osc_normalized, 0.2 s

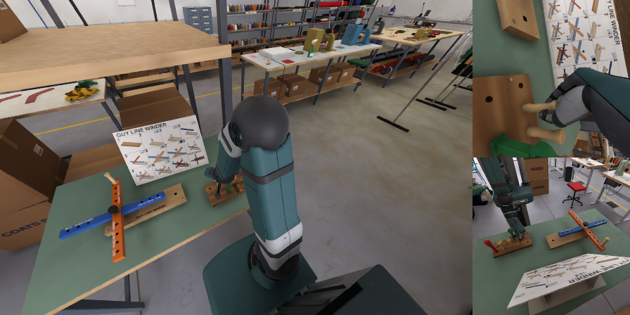R 489 21 83, 22 -35 -91, 84 54 0, 4, tips 15 33 124, 16 59 125, 6 44 71. Base. Head -25 47. Camera 12 139 753, 62 -29 -73, -43 -90 0

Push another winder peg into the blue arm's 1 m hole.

[0.000, 0.000, 0.000, 0.000, 0.000, 0.000, 1.00, 0.000, 0.000, 0.000, 0.000, 0.000, 0.000, 0.000, 0.000, -0.006, 0.000, 0.000, 0.000, 0.000, 0.000]
